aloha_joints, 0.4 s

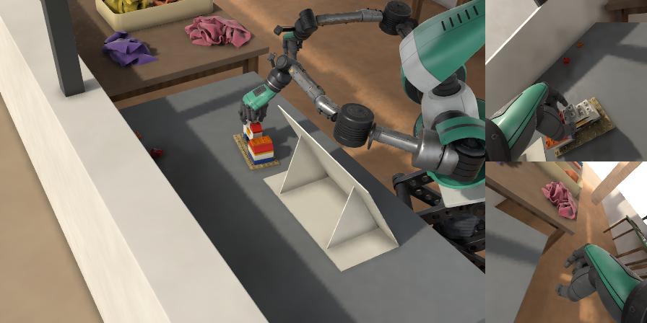R joints 148 75 -122 103 -116 96 -91, 545 -473 136, -1 0 -100, 38 -92 0, 24, tips 15 20 125, 16 74 125, 6 43 74, -10 40 66, -21 39 60. L joints 116 -10 -91 53 60 -87 86, 662 -118 105, 2 -4 -100, -93 -37 0, 24, tips 15 -20 124, 15 -73 125, 6 -44 70, -10 -41 61, -22 -39 55. Torso joints 109. Base. Camera 595 1436 1189, 5 -78 -63, -100 -7 0
[2.018, -0.173, -1.591, 0.924, 1.051, -1.518, 1.498, 0.25, 0.015, -0.020, 0.124, 0.015, -0.073, 0.125, 0.006, -0.044, 0.070, -0.010, -0.041, 0.061, -0.022, -0.039, 0.055, 2.590, 1.312, -2.127, 1.800, -2.026, 1.676, -1.584, 0.25, 0.015, 0.020, 0.125, 0.016, 0.074, 0.125, 0.006, 0.043, 0.074, -0.010, 0.040, 0.066, -0.021, 0.039, 0.060, 0.109, 0.000, 0.000, 0.000]

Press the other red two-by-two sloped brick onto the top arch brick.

[2.125, -0.215, -1.496, 0.820, 1.084, -1.597, 1.387, 0.24, 0.015, -0.019, 0.124, 0.015, -0.073, 0.125, 0.006, -0.044, 0.075, -0.009, -0.039, 0.065, -0.021, -0.039, 0.059, 2.589, 1.312, -2.127, 1.800, -2.026, 1.675, -1.584, 0.25, 0.015, 0.020, 0.125, 0.016, 0.073, 0.125, 0.006, 0.043, 0.074, -0.010, 0.040, 0.065, -0.021, 0.039, 0.059, 0.109, 0.000, 0.000, 0.000]
